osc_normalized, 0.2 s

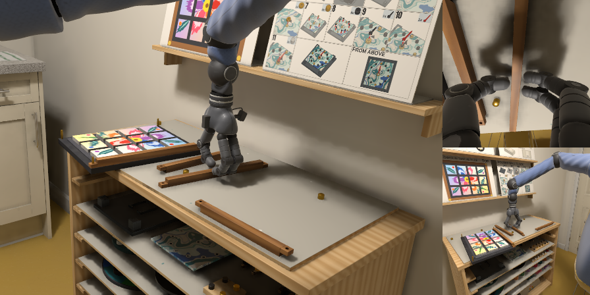R 731 -281 27, -1 1 -100, -38 -92 0, 22, tips 0 -23 159, 15 22 160, -15 21 160. Base. Camera -245 -902 493, 80 50 -33, 55 -83 7

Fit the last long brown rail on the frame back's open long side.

[0.000, 0.000, 0.000, 0.000, 0.000, 0.000, 0.81, 0.000, 0.028, 0.000, 0.000, -0.030, -0.003, 0.000, -0.028, -0.002, 0.000, 0.000, 0.000]
